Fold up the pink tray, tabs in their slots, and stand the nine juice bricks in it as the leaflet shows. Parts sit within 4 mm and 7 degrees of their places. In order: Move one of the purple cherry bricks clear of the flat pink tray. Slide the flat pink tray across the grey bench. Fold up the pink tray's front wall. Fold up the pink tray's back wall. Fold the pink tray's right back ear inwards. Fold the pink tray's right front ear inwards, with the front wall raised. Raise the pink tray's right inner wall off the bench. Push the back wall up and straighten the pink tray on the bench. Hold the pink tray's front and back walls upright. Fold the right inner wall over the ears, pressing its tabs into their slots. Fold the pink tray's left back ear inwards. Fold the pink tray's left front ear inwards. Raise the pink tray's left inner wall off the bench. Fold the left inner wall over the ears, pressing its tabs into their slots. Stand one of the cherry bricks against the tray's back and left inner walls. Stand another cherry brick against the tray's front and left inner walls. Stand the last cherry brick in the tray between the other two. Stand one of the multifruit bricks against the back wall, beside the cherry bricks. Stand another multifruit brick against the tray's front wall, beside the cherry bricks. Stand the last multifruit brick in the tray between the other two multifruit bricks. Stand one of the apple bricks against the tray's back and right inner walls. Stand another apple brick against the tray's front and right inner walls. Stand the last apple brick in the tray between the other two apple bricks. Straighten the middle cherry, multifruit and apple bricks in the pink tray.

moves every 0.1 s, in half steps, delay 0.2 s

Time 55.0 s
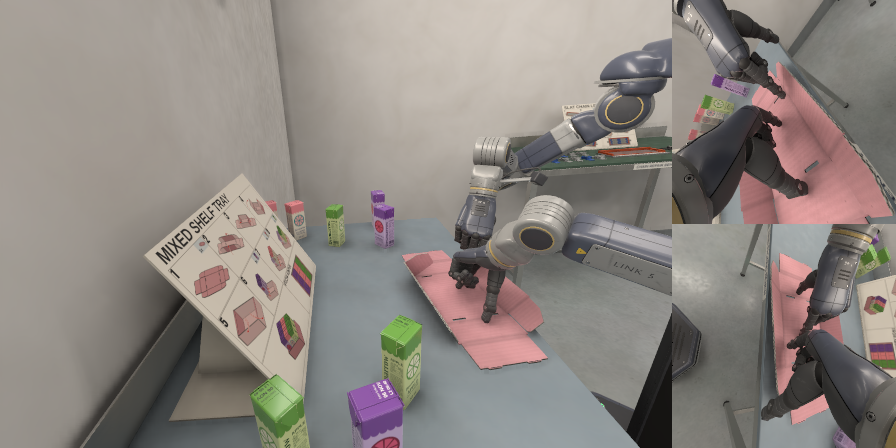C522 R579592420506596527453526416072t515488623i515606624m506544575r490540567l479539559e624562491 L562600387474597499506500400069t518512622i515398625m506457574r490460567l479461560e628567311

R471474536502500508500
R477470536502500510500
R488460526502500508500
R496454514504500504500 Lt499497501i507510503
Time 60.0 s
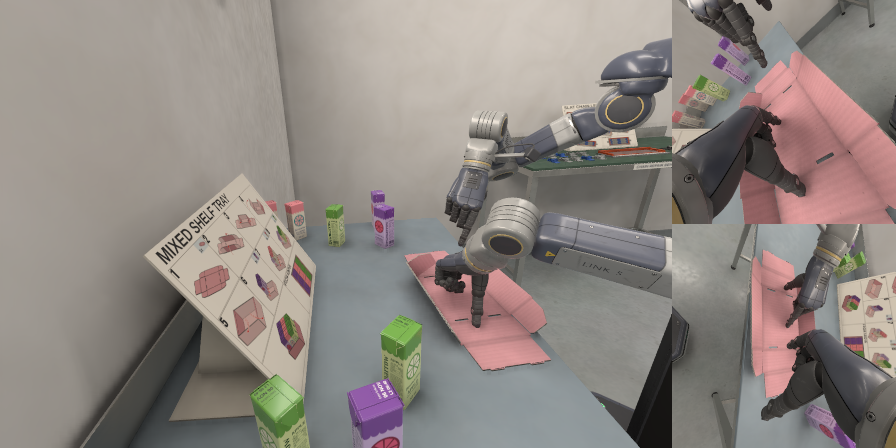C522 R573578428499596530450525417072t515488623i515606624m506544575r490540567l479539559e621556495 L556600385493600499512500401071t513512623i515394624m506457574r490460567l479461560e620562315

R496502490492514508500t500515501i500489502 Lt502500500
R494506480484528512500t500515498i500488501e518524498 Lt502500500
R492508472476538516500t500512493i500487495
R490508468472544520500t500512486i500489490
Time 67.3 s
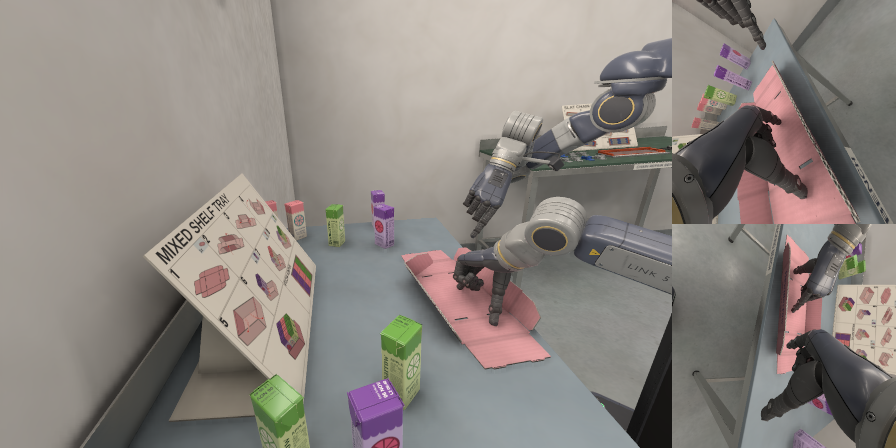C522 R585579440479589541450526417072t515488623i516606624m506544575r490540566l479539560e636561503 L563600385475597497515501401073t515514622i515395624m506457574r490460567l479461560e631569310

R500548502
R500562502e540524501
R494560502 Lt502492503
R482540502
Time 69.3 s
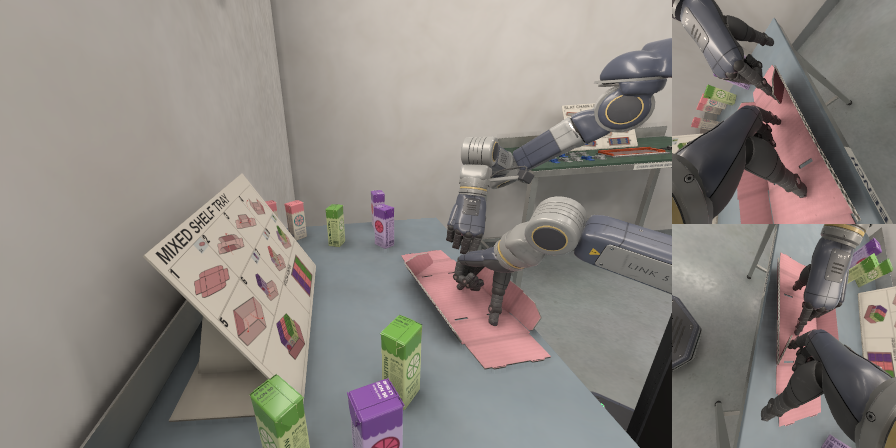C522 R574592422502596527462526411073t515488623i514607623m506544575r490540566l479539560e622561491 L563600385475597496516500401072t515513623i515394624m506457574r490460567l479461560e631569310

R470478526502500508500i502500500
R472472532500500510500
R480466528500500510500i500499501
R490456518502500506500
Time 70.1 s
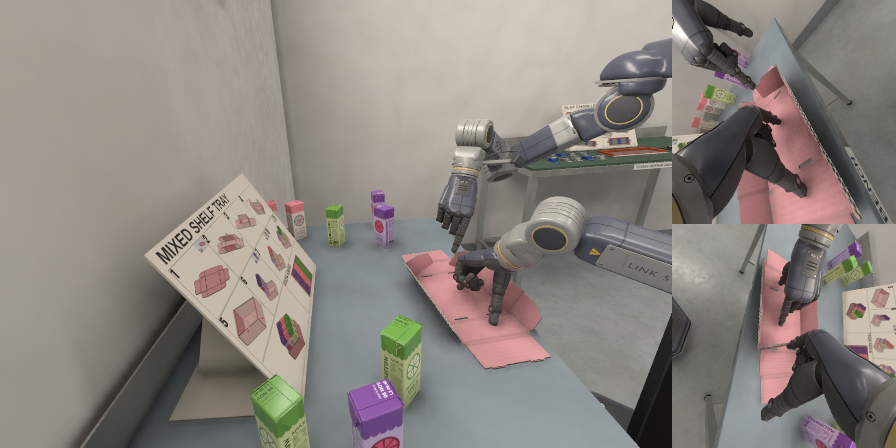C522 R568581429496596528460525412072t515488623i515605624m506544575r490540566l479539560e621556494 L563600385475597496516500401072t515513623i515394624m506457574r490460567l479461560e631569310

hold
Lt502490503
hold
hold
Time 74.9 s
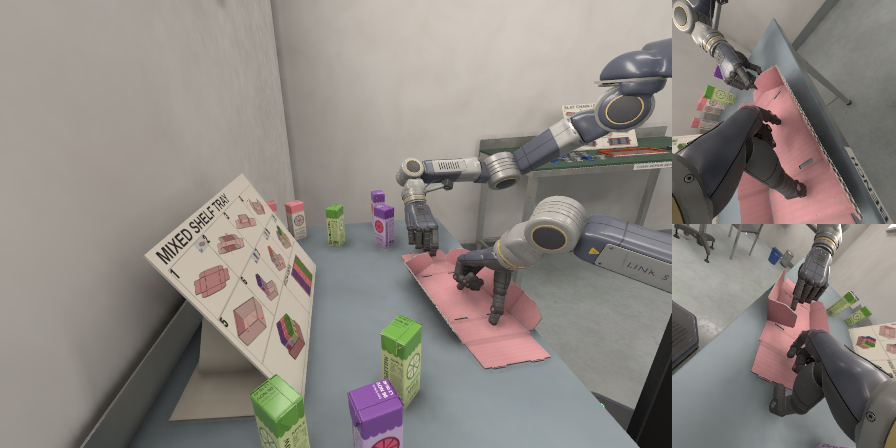C522 R554601441500599488504488401029t516517607i516577608m506544574r490540566l479539559e622561490 L563600385475597496515500401072t515512622i515395623m506457574r490460567l479461560e631568310

R502502486 Li503514504
R502500486496500500500 Lt504496501
R502494490484500500500
R502488494472500498500
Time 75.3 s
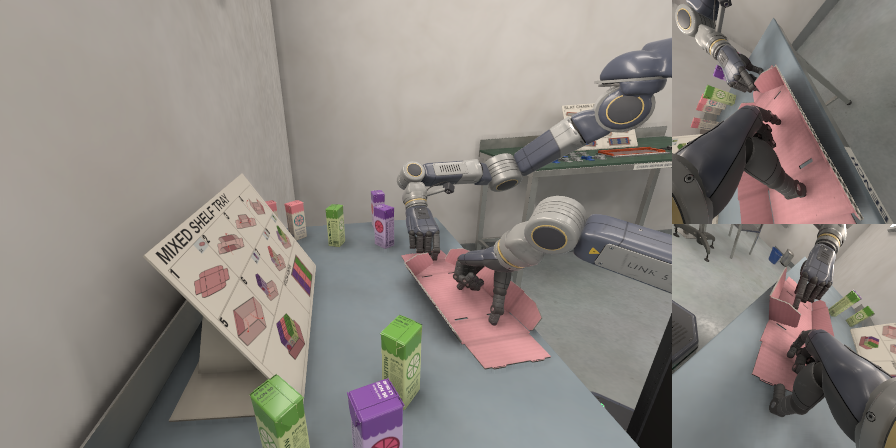C522 R554603439500599488504488401029t516516607i516577608m506544574r490540566l479539559e622562489 L563600385475597496515500401072t515512622i515395623m506457574r490460567l479461560e631568310

R500484496466498498500
R500482496464498499500
R502482494466500500500t500503499
R502482492468500498500
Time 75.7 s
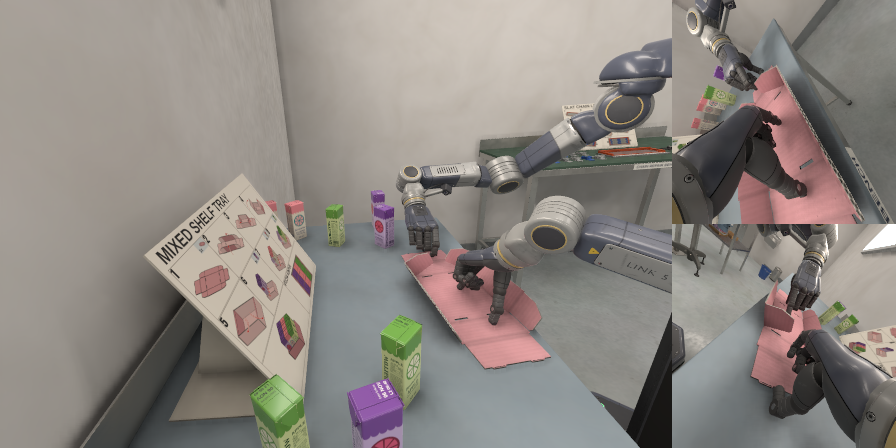C522 R554602438501597475504475403031t516515607i516577608m506544574r490540566l479539559e623564488 L563600385475597496515500401071t515513622i515396624m506457574r490460567l479461560e631569309

R502482488480500498500
R502482484t500504499
R504478478496498500500t500504499e500498504
R504474474496498500500
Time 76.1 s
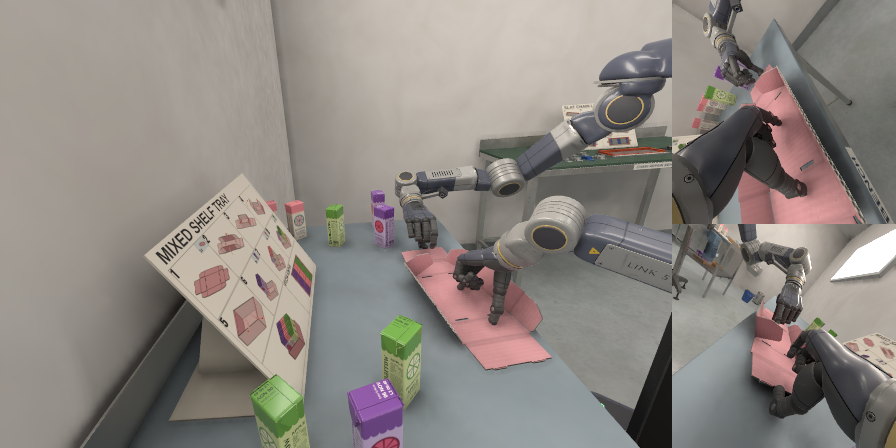C522 R554597438502588452503452412031t516515607i516577608m506544574r490540566l479539559e624566487 L563600385475597497515500401069t516512622i515398625m506457574r490460567l479461560e631569309

R504474470494498500500t501504499
R505476466t501503499
R507482460494498498500t501502499
R507486460494498498500
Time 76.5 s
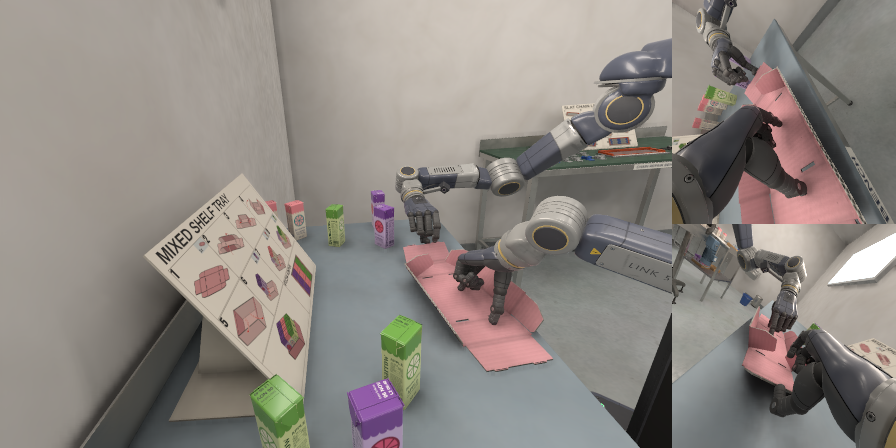C522 R555592435502587450504450413029t515517607i516577608m506544574r490540566l479539559e624565488 L563600385475597497515501401068t516511622i515399625m506457574r490460567l479461560e631569309

R504492474498498500500t500498501
R502504484502498500500
R502512486504498500500
R502514486506498502500t500499500
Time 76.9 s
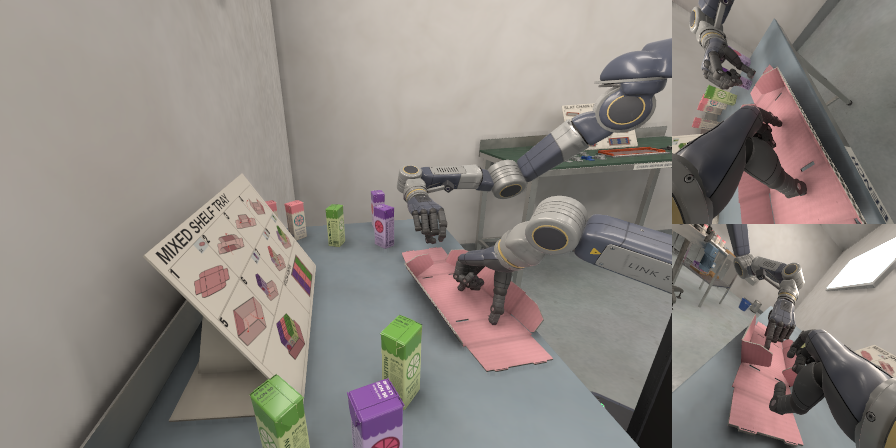C522 R556588427503585448505448415027t516519606i516577608m506544574r490540566l479539559e624566486 L563600385475597497515501401068t516511622i515399625m506457574r490460567l479461560e631569309

R504506480512498502500
R504496474518498500500
R504486470518498500500
R504480470514500502500
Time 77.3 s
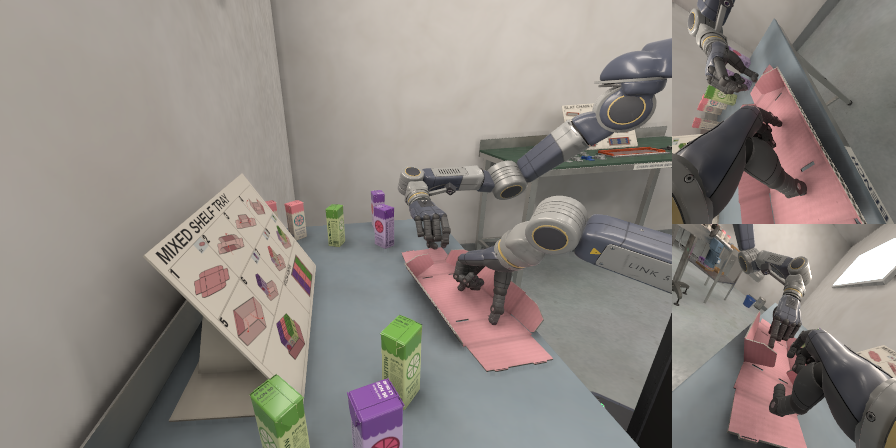C522 R557591424503588453507453412029t516517607i516577608m506544574r490540566l479539559e623567485 L563600385475597497515501401068t516511622i515399625m506457574r490460567l479461560e631569309

R504482470
R502486474502500500500e492492500
R500492486
R500498502
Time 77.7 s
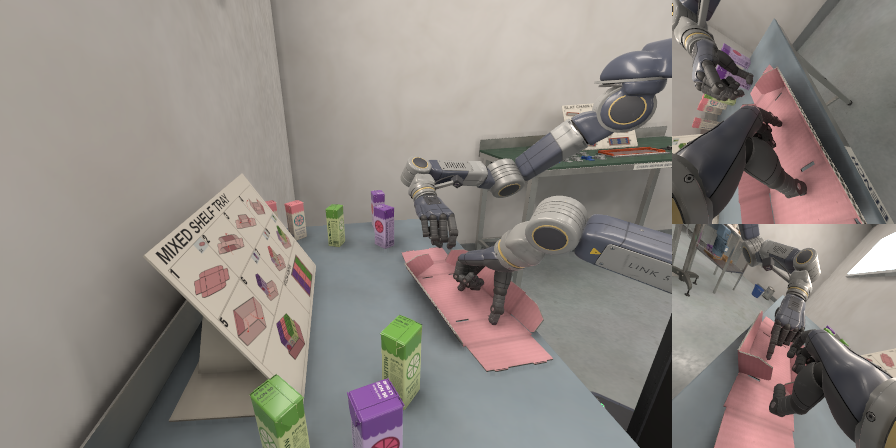C522 R558587418503593462508462408029t516517607i516577608m506544574r490540566l479539559e621565484 L563600385475597497515500401068t516511622i515399625m506457574r490460567l479461560e631569309

R498500522
R493500540
R493486538
R496470530
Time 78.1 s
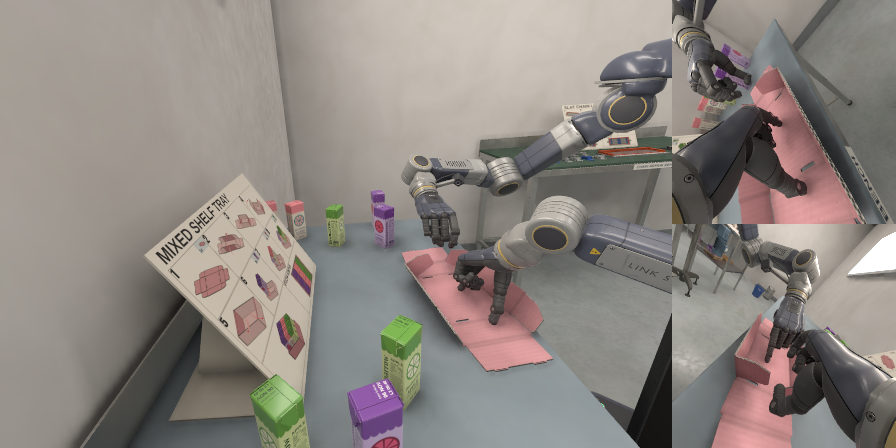C522 R558586417503593463508462408029t516517607i516577608m506544574r490540566l479539559e621564485 L563600385475597497515501401068t516511622i515399625m506457574r490460567l479461560e631569309

R496448526502502500500 Li504510502
R496434528506506500500
R493442542516518498500e499468534
R489458556524530498500e509468542
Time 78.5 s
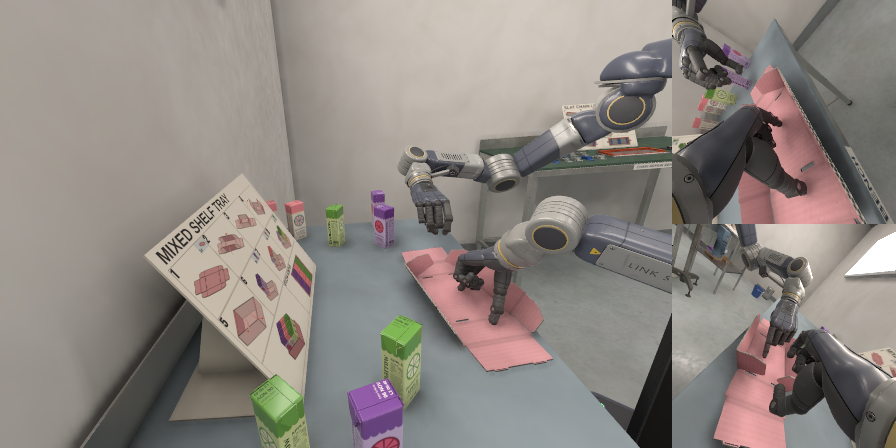C522 R556580425503593463507463408029t516517607i516577608m506544574r490540566l479539559e620561488 L563600385475597497515501401068t516511622i515399625m506457574r490460567l479461560e631569309

R489472552524530498500 Li503510503
R491484540518524498500
R494492528514516498500
R496494518510510500500
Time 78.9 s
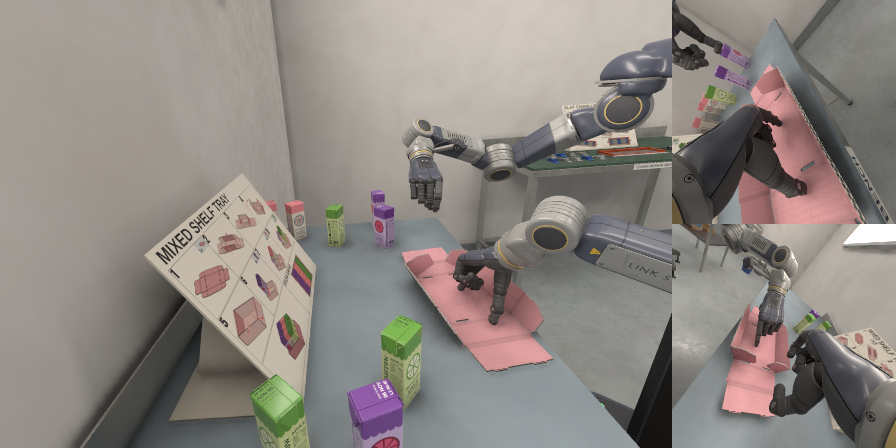C522 R554570437498597477489477403029t516517607i516577608m506544574r490540566l479539559e621555496 L563600385475597497516501401068t516511622i515399625m506457574r490460567l479461560e631569309

hold
R500500500500502500500
hold
hold
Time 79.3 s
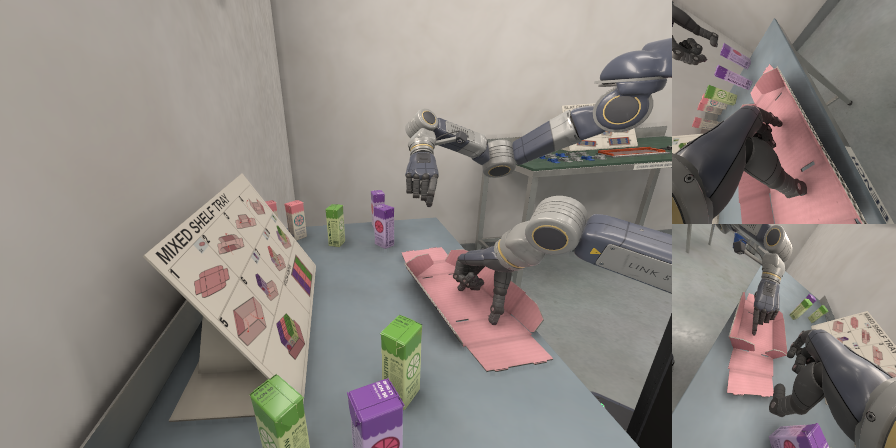C522 R553568441496599485481484403029t516517607i516578608m506544574r490540566l479539559e622553498 L563600385475597497516501401068t516511622i515399625m506457574r490460567l479461560e631569309

Li503509502
hold
hold
hold
hold
Li503510502
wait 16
R500530498502488500500
R500564494504474500500
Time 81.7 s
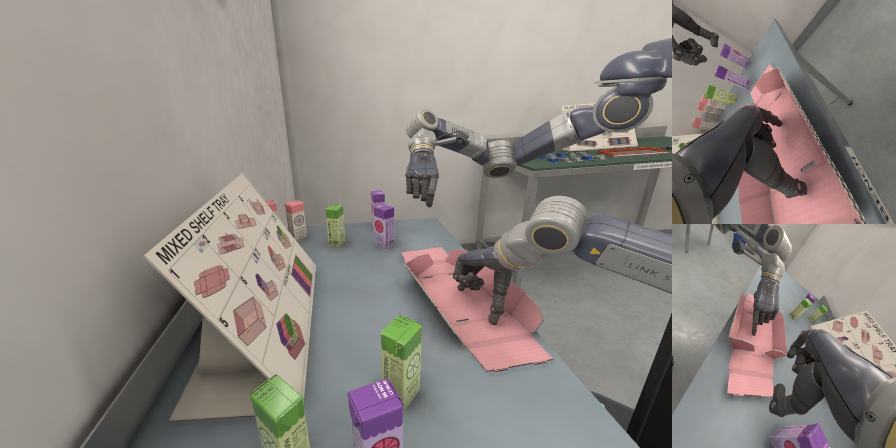C522 R553568441496599484480484403029t516517607i516577608m506544574r490540566l479539559e622553498 L563600385475597497516501401068t516511622i515399625m506457574r490460567l479461560e631569309

R498588492504468498500
R498598492504468498500e486510476
R500584496504480500500
R500560498
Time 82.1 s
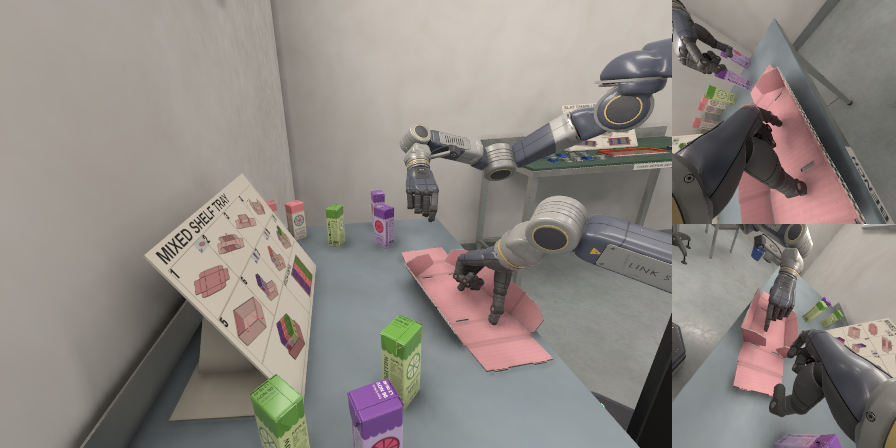C522 R553577441499599486493486401029t516517607i516578608m506544574r490540566l479539559e620555494 L563600385475597497516501401068t516511622i515399625m506457574r490460567l479461560e631569309

R502538498
R502524500
hold
hold
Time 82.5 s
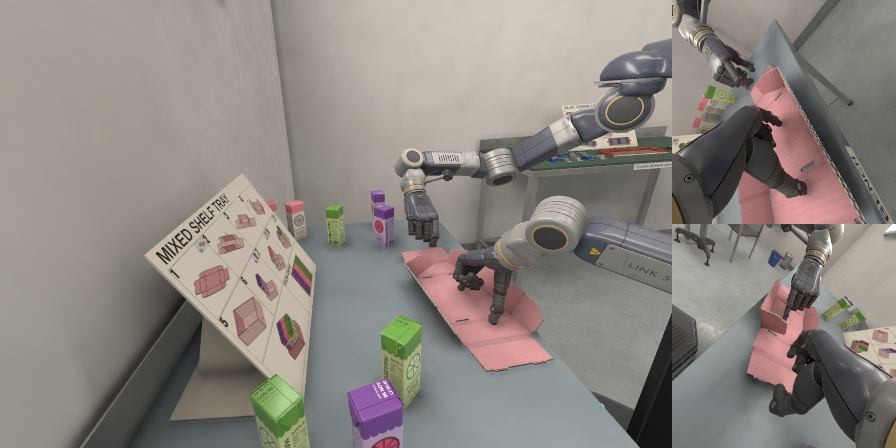C522 R553595440501599487505487401029t516517607i516578608m506544574r490540566l479539559e620558491 L563600385475597497515501401068t516511622i515399625m506457574r490460567l479461560e631569309

hold
R498500500500498500500
hold
R500500498500500500500
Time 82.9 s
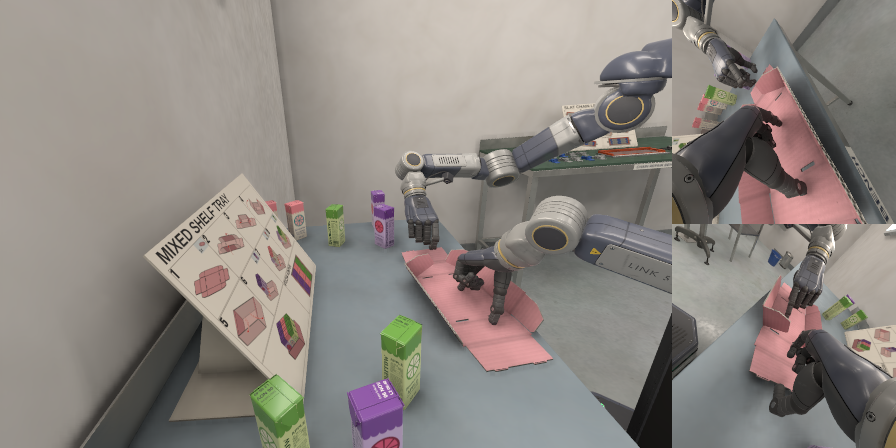C522 R553596440501599488505488401029t516517607i516578608m506544574r490540566l479539559e621559491 L563600385475597497516501401068t516511622i515399625m506457574r490460567l479461560e631569309

hold
hold
hold
R500520500
R500538498
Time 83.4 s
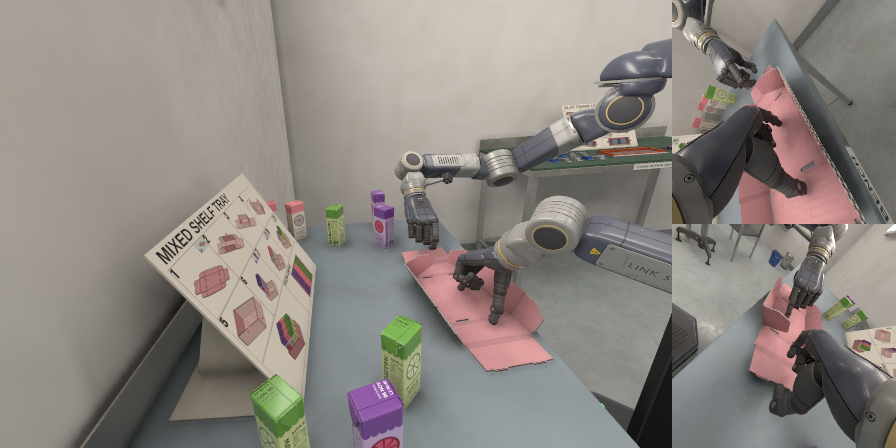C522 R553596440501599488505488401029t516517607i516578608m506544574r490540566l479539559e620559491 L563600385475597497515501401068t516511622i515399625m506457574r490460567l479461560e631569309

R500536496
R500524496
R500512492
R500504488
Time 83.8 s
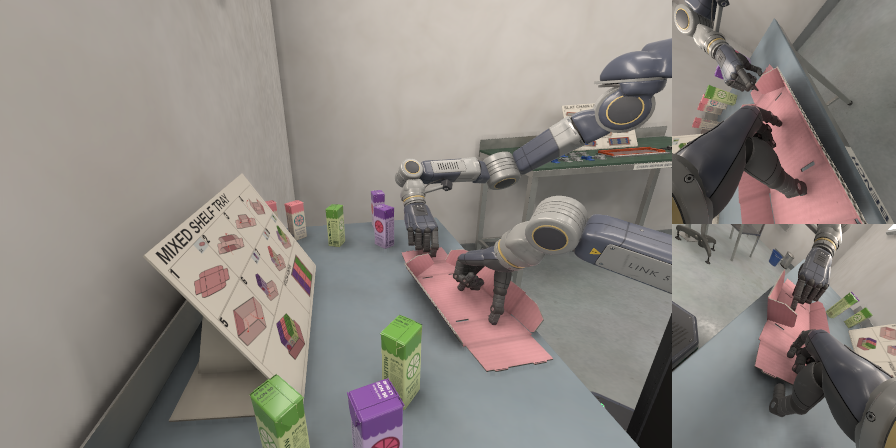C522 R553602440501599487505487401029t516517607i516578608m506544574r490540566l479539559e621561490 L563600385475597497515501401068t516511622i515399625m506457574r490460567l479461560e631569309

R502504484
R502502484498500500500
R502494490486500500500
R502488496472500498500
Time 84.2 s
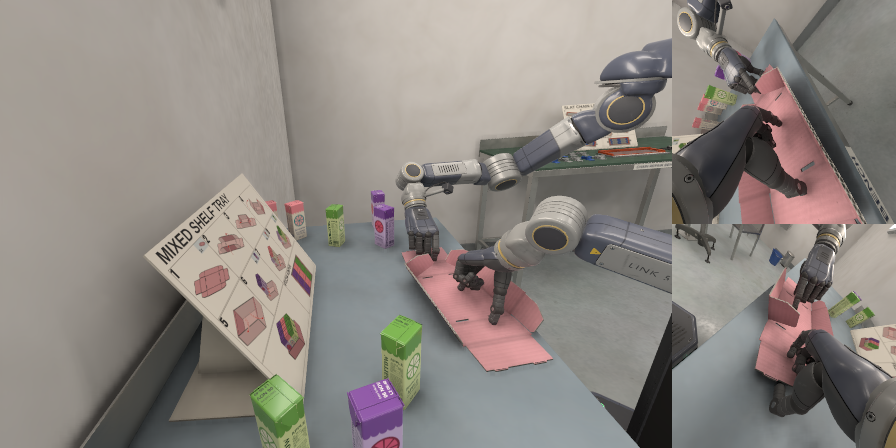C522 R553603438500599488505488401029t516517607i516578608m506544574r490540566l479539559e621562489 L563600385475597497516501401068t516511622i515399625m506457574r490460567l479461560e631569309

R500484502466500497500e506506500
R500482502466500499500
R500482502468500500500
R500484502470500498500
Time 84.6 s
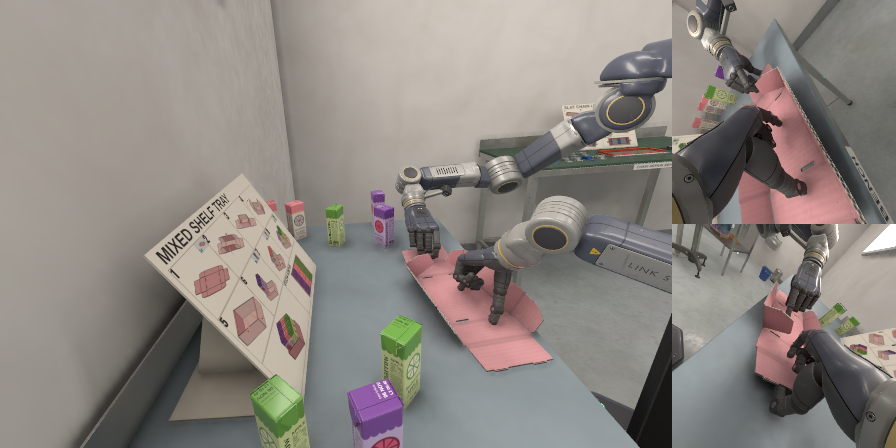C522 R554602436501597474505474404029t516517607i516578608m506544574r490540566l479539559e622563488 L563600385475597497515501401068t516511622i515399625m506457574r490460567l479461560e631569309

R500484498482500498500
R502484492
R502480488498500500500
R502476486496500500500
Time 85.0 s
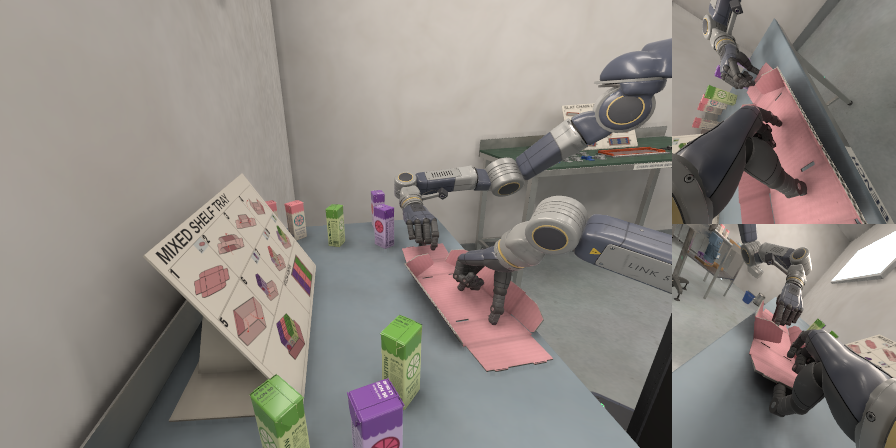C522 R554597435502588452505452413029t516517607i516578608m506544574r490540566l479539559e623565487 L563600385475597497515501401068t516511622i515399625m506457574r490460567l479461560e631569309

R504476480496498500500
R504476474496498500500
R504478470496498500500
R504482470496498498500
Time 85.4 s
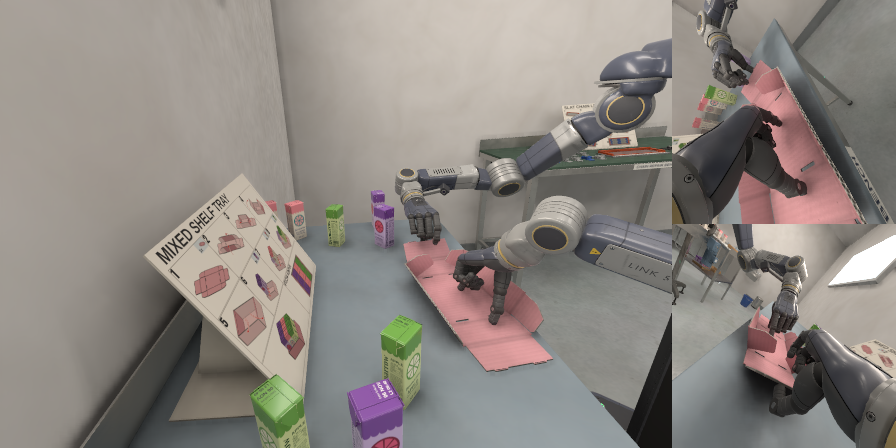C522 R554592432502586450505450414029t516516607i516578608m506544574r490540566l479539559e623565487 L563600385475597497515501401068t516511622i515399625m506457574r490460567l479461560e631569309

R504492474
R504504480502498500500
R502514484504498502500 Li502510503
R502516482506498500500
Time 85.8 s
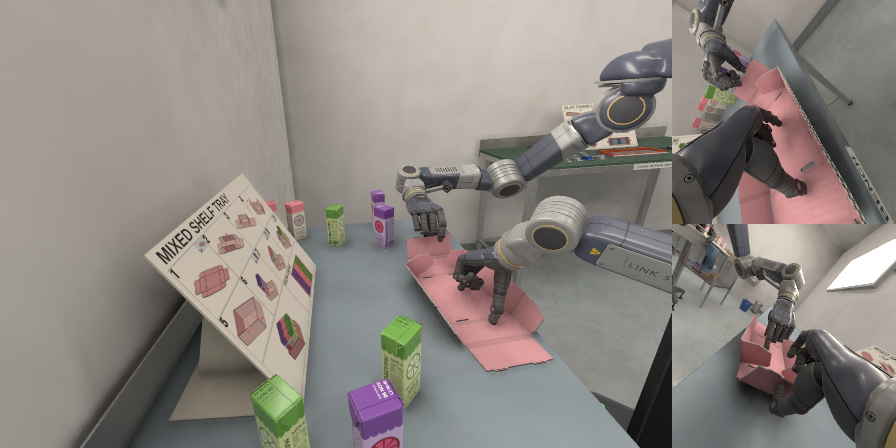C522 R555588427504585448506447415030t516516607i516578608m506544574r490540566l479539559e623566485 L563600385475597497515501401068t516511622i515399625m506457574r490460567l479461560e631569309

R504510476514498500500e494492502
R504500472520498502500
R504488470518500502500
R504482468514500500500 Li503509502
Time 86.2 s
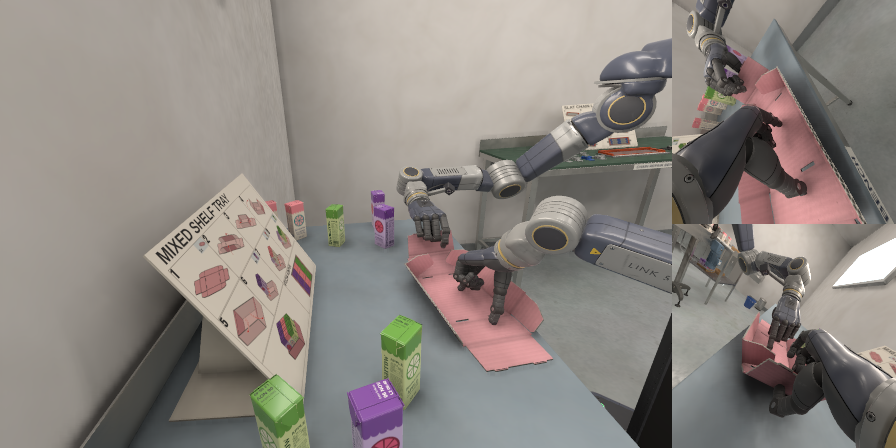C522 R556590423504588453508453412030t516516607i516578608m506544574r490540566l479539559e622566485 L563600385475597497515501401068t516511622i515399625m506457574r490460567l479461560e631569309

R505484466508500500500
R504488470 Li503508502
R502492484
R500498500 Li503509502
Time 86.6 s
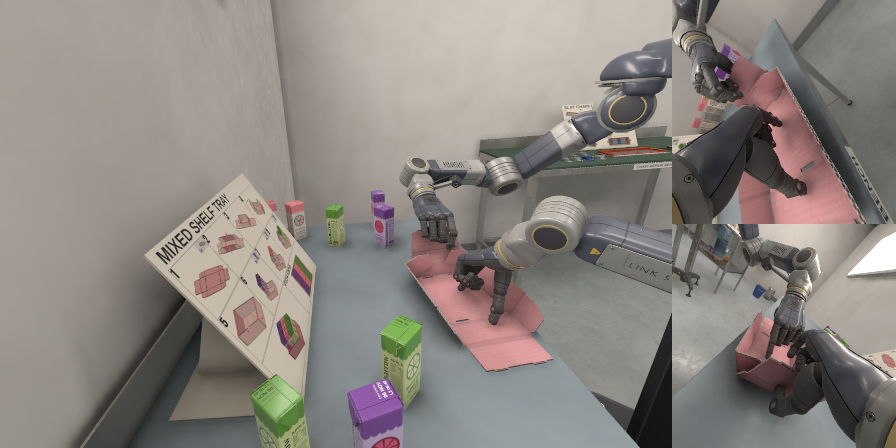C522 R557587417503593463508463408030t516516607i516578608m506544574r490540566l479539559e620563484 L563600385475597497515501401068t516511622i515399625m506457574r490460567l479461560e631569309

R498500522t500501500
R493500540
R493486538t500501500
R496468528 Li504510503
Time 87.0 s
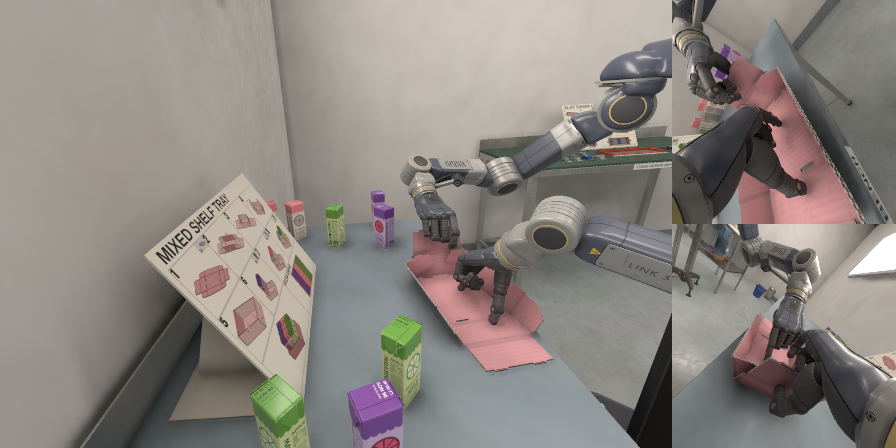C522 R557586417503593463508463408030t516516607i516578608m506544574r490540566l479539559e620564484 L563600385475597497515500401068t516511622i515399625m506457574r490460567l479461560e631569309

R496448526502502500500e492474520
R494436530506506500500t500501499e492466526
R493442542516518498500
R489458554524530498500t500499500
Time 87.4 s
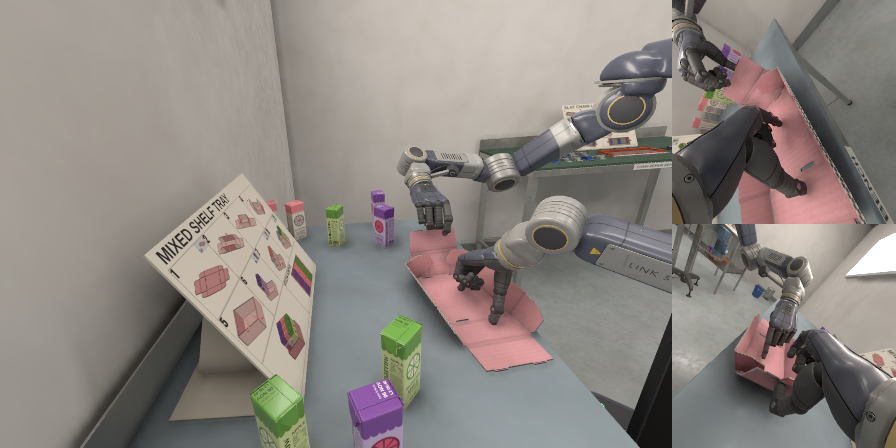C522 R556580424503593463508463407029t516517607i516578608m506544574r490540566l479539559e619560488 L563600385475597497515500401068t516511622i515399625m506457574r490460567l479461560e631569309

R489474552524528498500
R491484542520522498500 Li503509502
R494490528514516498500
R496494516508512500500
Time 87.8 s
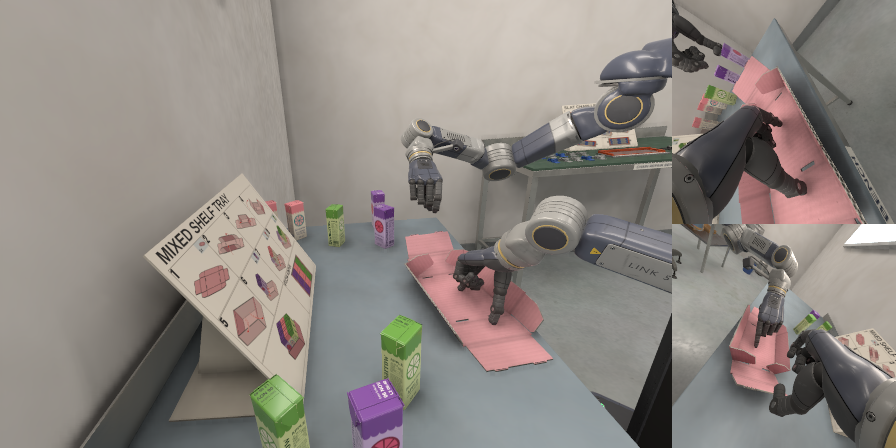C522 R554570436498597477491477403029t516516607i516578608m506544574r490540566l479539559e620554495 L563600385475597496516500401068t516511622i515399625m506457574r490460567l479461560e631568309

R498498508504506500500
hold
hold
hold
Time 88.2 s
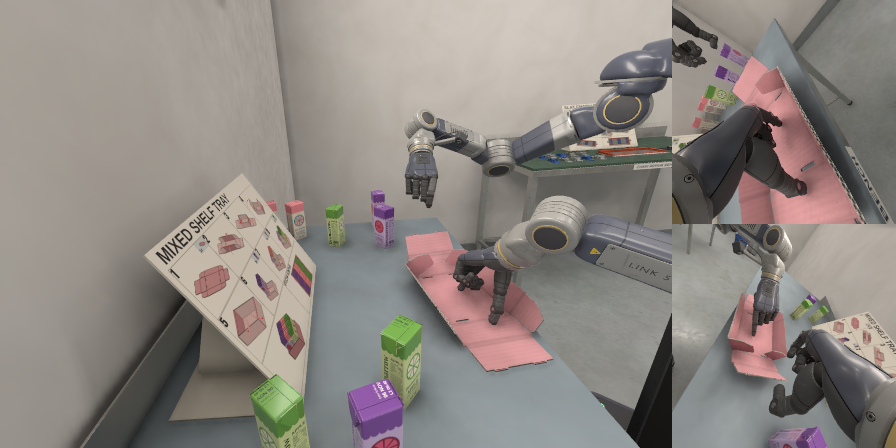C522 R553568440497599485481484403030t516516607i516578608m506544574r490540566l479539559e621552497 L563600385475597497516501401068t516511622i515399625m506457574r490460567l479461560e631568309

Li503510502
hold
Ri500500501
Rt501497506i499505508
Rt501489514i498515515
Rt500480516i499523514
Rt496476509i501518507
Rt501483503
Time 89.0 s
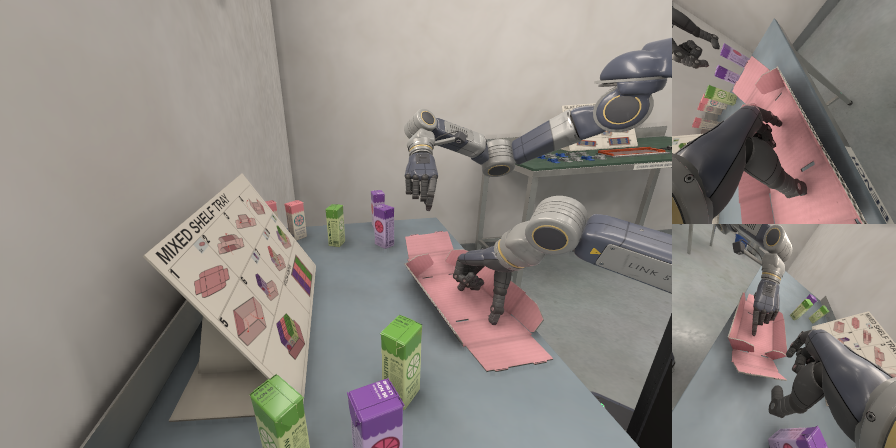C522 R553568440497599485481484403034t517514611i515581614m506544574r490540566l479539559e621552497 L563600385475597497516501401068t516511622i515399625m506457574r490460567l479461560e631569309

Rt500493499i501504499
Rt500498499
hold
Ri500501500
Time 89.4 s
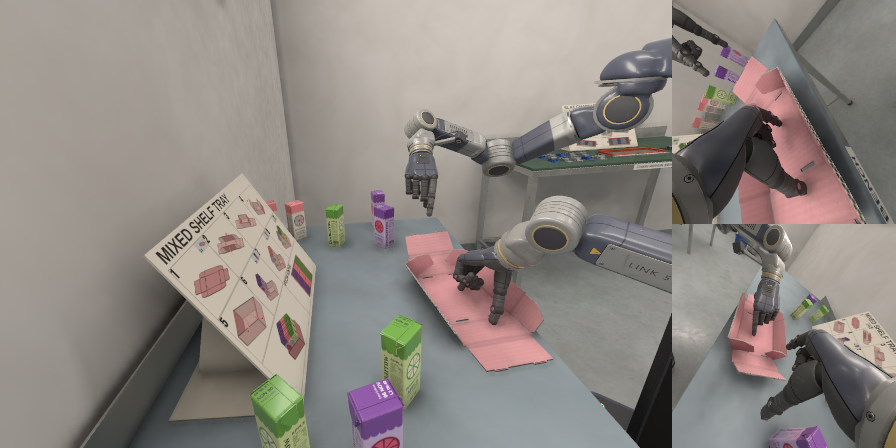C522 R553568440497599485481484403070t516488623i515603624m506544574r490540566l479539559e621552497 L563600385475597497516501401068t516511622i515399625m506457574r490460567l479461560e631569309

R496502492500504500500t500509502i500487502
R488510472498512502500t500515502i500481502
R481518446498522502500e498516486
R473524424496534502500i500495500e496520480
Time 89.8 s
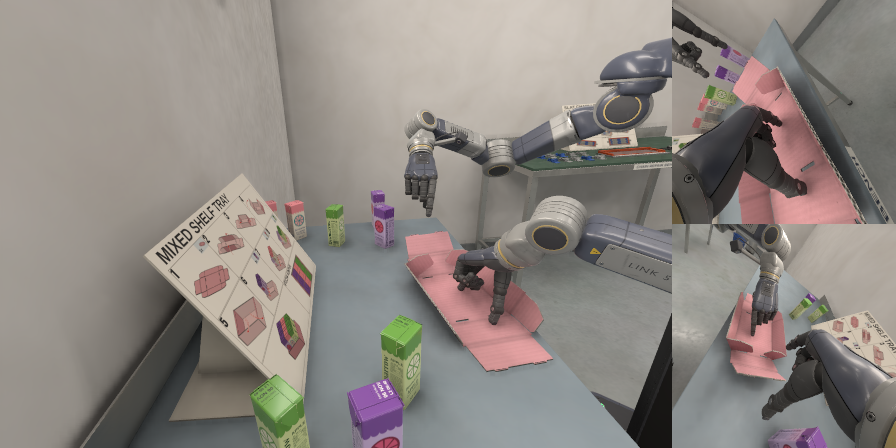C522 R552568440497599484480484403069t515490623i515602624m506544574r490540566l479539559e621552497 L563600385475597497516501401068t516511622i515399625m506457574r490460567l479461560e631569309

R467530407494540502500i500496500e494526470
R464534397494546504500t500502498e489526460
R462536393494548504500t500498499i500498500e485524454
R467534403494542504500t500511500i500486499m500500498r500500499l500500499e483520452
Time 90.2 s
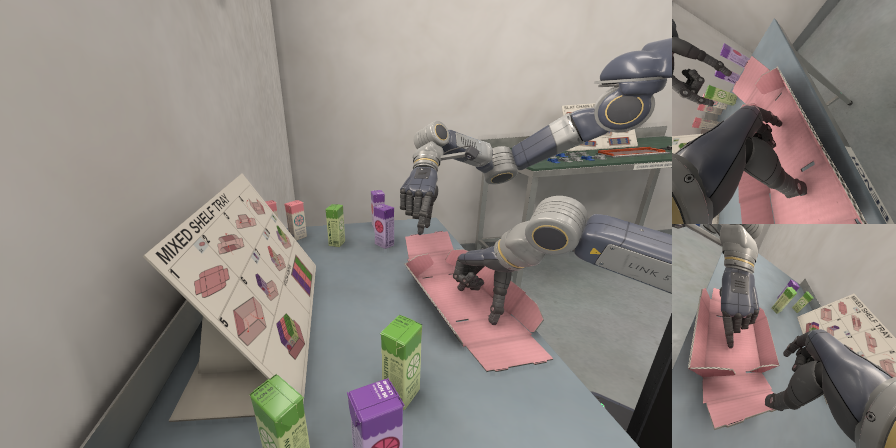C522 R545575421491598483455481413047t515504625i515586625m506544574r490540566l479539559e620557492 L563600385475597497515501401068t516511622i515399625m506457574r490460567l479461560e631569309

R475534424496538504500t500504500i500499500m501500500r499500500l500500501e487518456
R487544452500534502500t500504500m500500501r500500501
R498552476500530500500i500507500m500500501r500500501l500500501
R508552490500526500500
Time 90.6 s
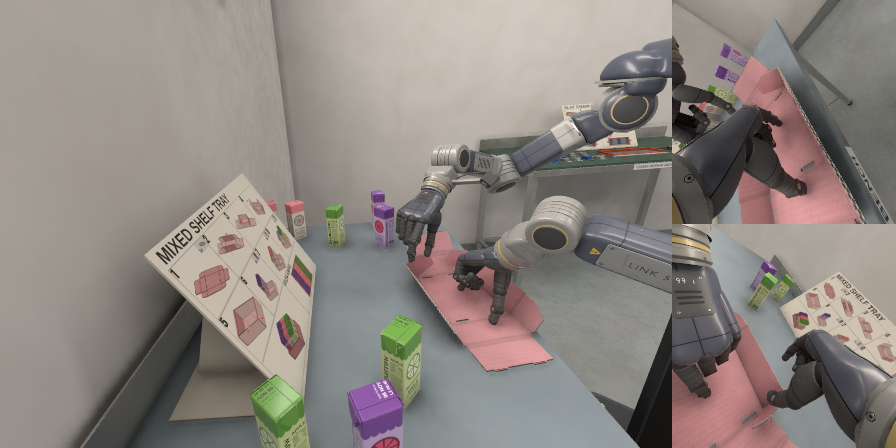C522 R539582402484597484431477432037t515510625i515580625m507544574r490540566l478539560e617561482 L563600385475597497516501401068t516511622i515399625m506457574r490460567l479461560e631569309

R516542496498520504500
R526526500494514512500
R534512505490510518500
R532510504488506518500
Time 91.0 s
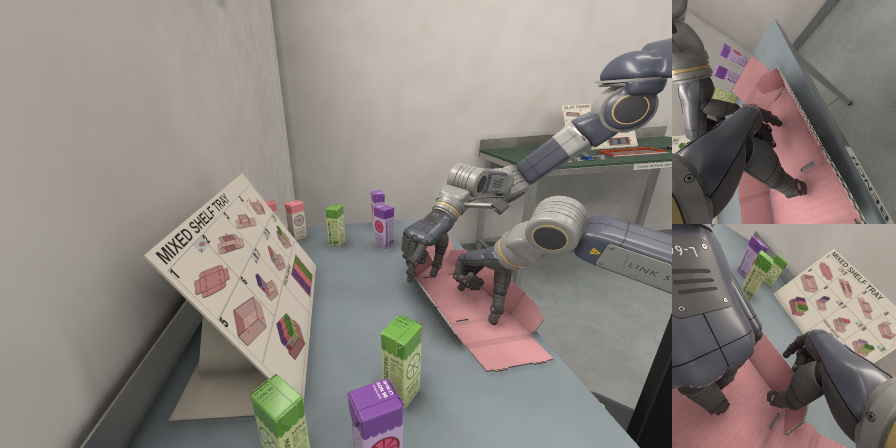C522 R541592400479597486420475445040t515510625i515584625m506544574r490540566l478539560e621569478 L563600385475597497516501401068t516511622i515399625m506457574r490460567l479461560e631569309

R524512502490504514500 L504518496
R512518502494502512500i500497501e538522499 L504502496
R504518500496500508500e524512500 L504480492
R502510500 L504458484t499501501
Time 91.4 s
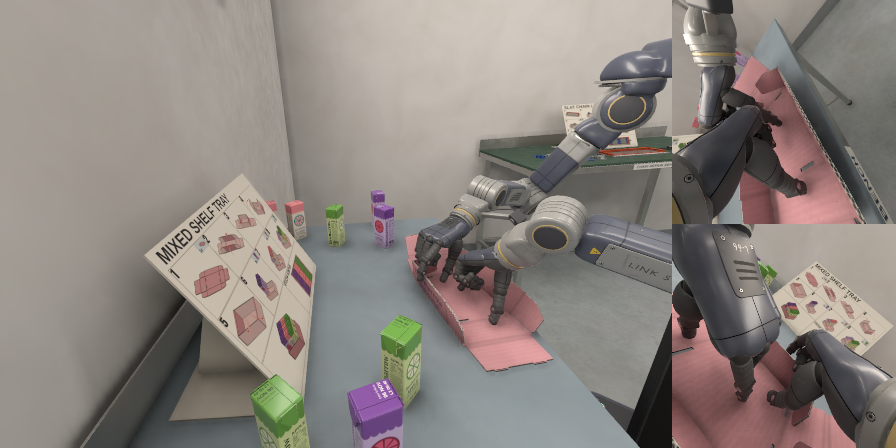C522 R546594401468592480421462452041t515509625i515586625m506544574r490540566l478539560e635579478 L563600385475597496516500401068t516511622i515398624m506457574r490460567l479461560e631569309

Ri501500500 L504440478498496500500t497503500i499495499
Rt500504500i500496500m500500499r500500499l501500499 L504432476500492498500t497503500i497488497e488472480
Rt501509500i501490500m500500497r500500497l501500497 L504438478506484496500i497488497e494478480
Rt501513499i501486499 L502462488512472494500
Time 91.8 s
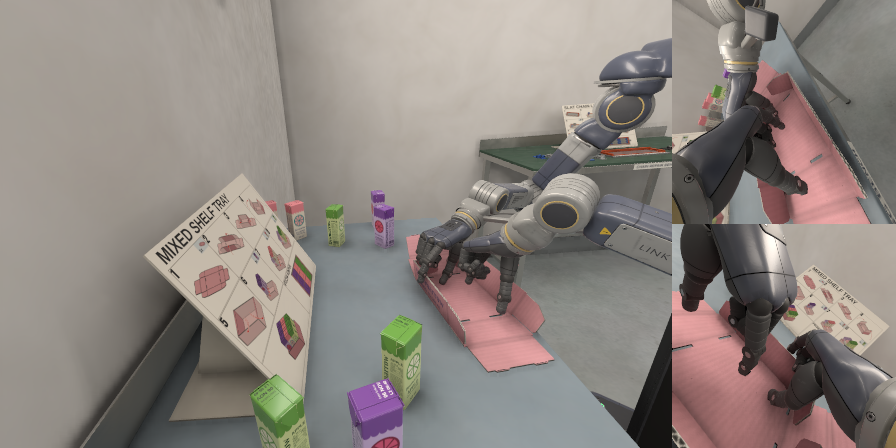C522 R546595401464591478423458452039t515511624i515586626m506544574r490540566l478539560e638581478 L564591382476597494517498401064t517511623i518407627m506457574r490460567l479461560e629565307

Rt501507499i501491499m500500497r500500497l501500497 L502482500516460494500
Rt500506499i500493499m500500497r500500497l501500497 L502490506520450492500i500499500
R502500502500500502500t499493501i499503501m500500497r500500497 L504494508522446492500
Rt499492501i499506501m500499500r500500499l500500499 L504494508522446492500
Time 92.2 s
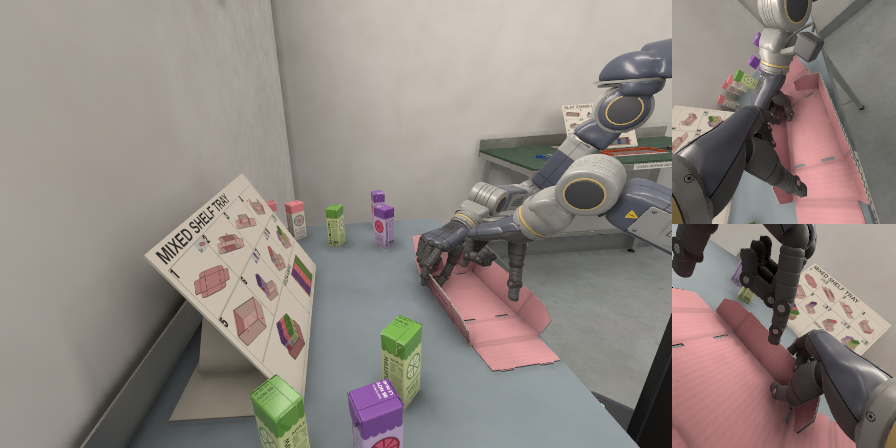C522 R546597400465591478423458452022t516522623i516574625m506544571r490540563l479539557e638581478 L564582379481598499541507409072t515512623i515395624m506457574r490460567l479461560e630565305

Rt499486501i499510501m500500505r500501504l499501504 L504494508522444492500
Rt499485501i500507500 L502496506522450492500
Rt499485500l500500503 L502498504512472496500
Rt499485500r500500502
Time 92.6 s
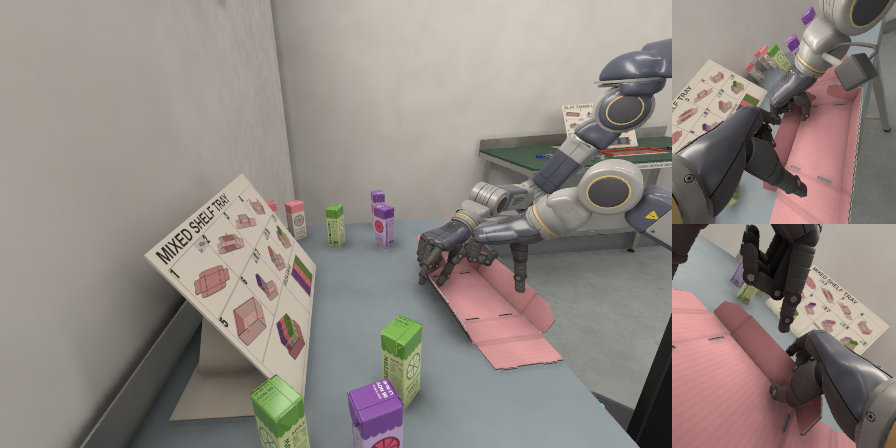C522 R546596401464590478423457452029t515518624i515582626m506543572r490540563l479540557e639581478 L565581381486599510575517436072t515512623i515394624m506457574r490460567l479461560e637573309

Rt499485499 L502500502500500500500
Rt499484499l500499501
R502500500500500500500t499484499
Rt499484500
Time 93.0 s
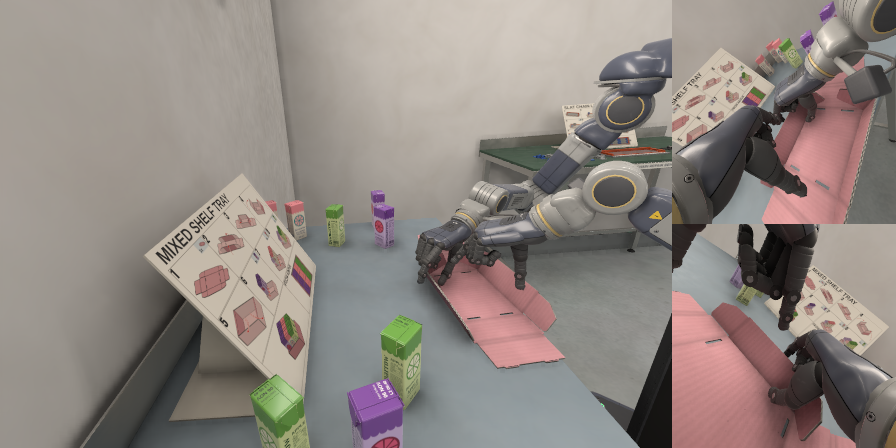C522 R546596400464590478423457452035t515514624i515584626m506544574r490540566l479539559e638581478 L565581382486598512580518443072t515512623i515394624m506457574r490460567l479461560e638575311

L502498500
hold
Rt500491499
R504510504 L502500502502494500500
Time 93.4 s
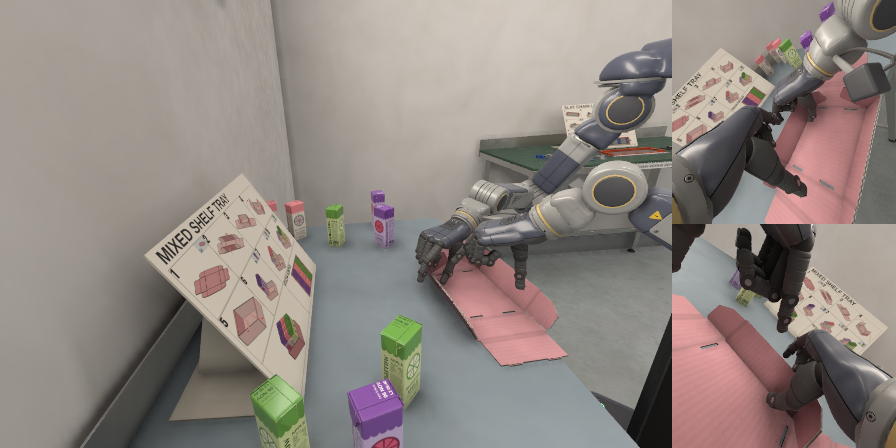C522 R546595400463590477423457453043t515507625i515584626m506544574r490540566l478539560e638581478 L565581382486598512580518443072t515512623i515394624m506457574r490460567l479461560e638575311

R506516506t500492499 L500500506506484498500
R506520504t500492499 L502498508512472494500
L502496508516458492500
Rt499490500 L502496508520448492500
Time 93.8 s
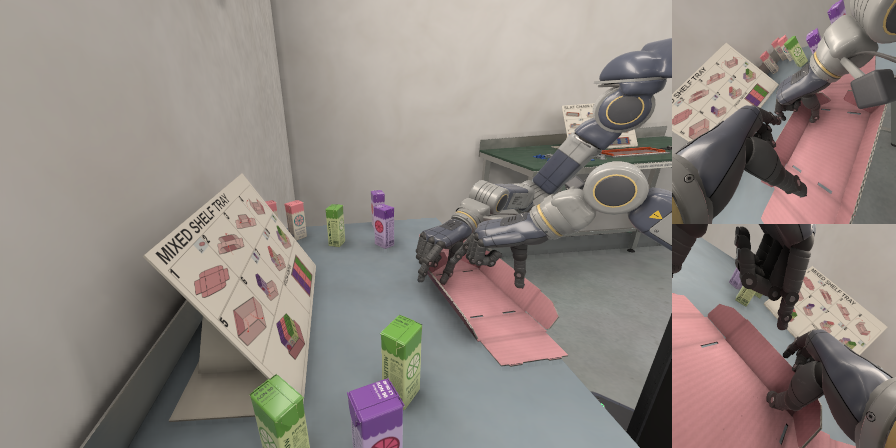C522 R546595401463590477423457453040t515509624i515584626m506544574r490540566l478539560e639581478 L565581382486598514585519451072t515512623i515394624m506457574r490460567l479461560e639576313

L502496508522444492500
R502516500 L502496508522446492500
L502496506520452492500
L502496506516462494500e494504520
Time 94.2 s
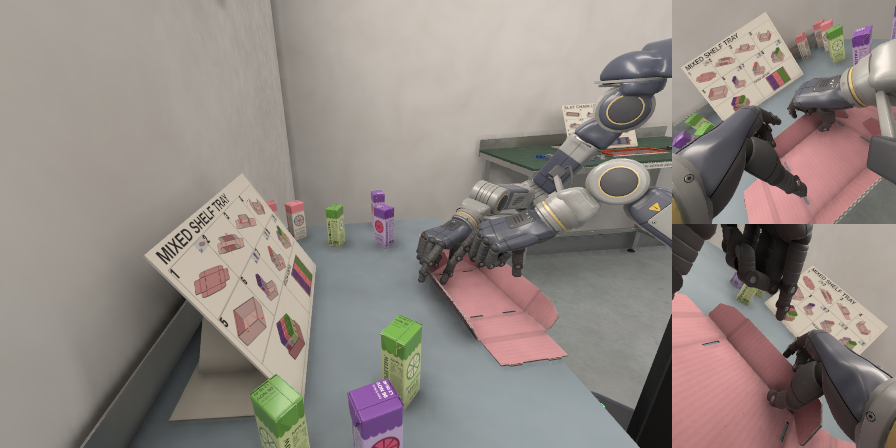C522 R547595401464590477423457453039t515511624i515584626m506544574r490540566l478539560e639581478 L565580384485596524598518491072t515512623i515394624m506457574r490460567l479461560e641581320

L502498504512472496500
L502498502506482498500
hold
hold
